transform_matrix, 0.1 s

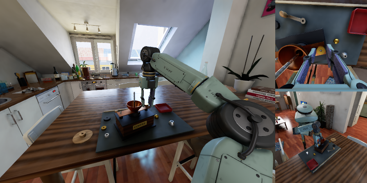R 702 74 129, 3 3 -100, 50 -86 -1, 32. Base. Head 13 19. Camera 247 21 352, 92 21 -32, 22 -97 0
matrix: 0.864 0.504 0.027 0.702 0.503 -0.864 0.032 0.074 0.039 -0.014 -0.999 0.129; gripper: 0.032
base: 0.000 0.000 0.000
head: 0.226 0.331

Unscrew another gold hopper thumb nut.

matrix: 0.999 0.030 0.030 0.705 0.029 -0.999 0.032 0.076 0.031 -0.032 -0.999 0.129
